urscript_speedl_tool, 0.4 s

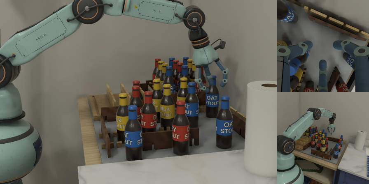R 257 328 1351, 30 95 9, 5 8 -100, 50, tips 0 -33 147, 28 16 147, -29 17 147. Base. Camera 511, -1 25 97, 100 3 0

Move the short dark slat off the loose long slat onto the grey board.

speedl(in_tool([0.031, 0.036, 0.078, 0.02, 0.13, 1.51]), a=5)
rq_move(166)
set_thumb([0.000, 0.000, 0.000])
set_index([0.000, 0.000, 0.000])
set_middle([0.000, 0.000, 0.000])
set_base([0.000, 0.000, 0.000])
